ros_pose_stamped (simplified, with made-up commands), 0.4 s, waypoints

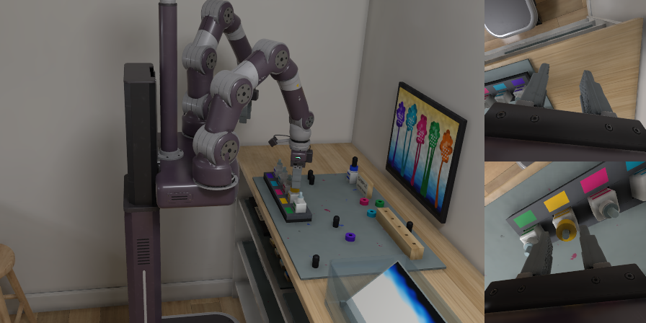R 363 2 108, 0 0 -100, 28 96 0, 41. L 257 387 204, 0 0 -100, 45 89 0, 46. Base. Camera -152 -1610 898, 18 90 -40, 98 -18 4
right_pose: {position: {x: 0.3628, y: 0.0025, z: 0.1085}, orientation: {x: 0.143, y: 0.990, z: 0.001, w: 0.001}}
right_gripper: {position: 0.0411}
left_pose: {position: {x: 0.2565, y: 0.3874, z: 0.2041}, orientation: {x: 0.233, y: 0.973, z: 0.000, w: 0.000}}
left_gripper: {position: 0.0463}
base: {forward: 0.0000, left: 0.0000, turn_left: 0.000}

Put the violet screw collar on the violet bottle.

right_pose: {position: {x: 0.3919, y: -0.0548, z: 0.1205}, orientation: {x: 0.029, y: 1.000, z: 0.001, w: 0.002}}
right_gripper: {position: 0.0501}
left_pose: {position: {x: 0.2558, y: 0.3874, z: 0.2044}, orientation: {x: 0.233, y: 0.973, z: 0.001, w: 0.000}}
base: {forward: 0.0000, left: 0.0001, turn_left: 0.000}
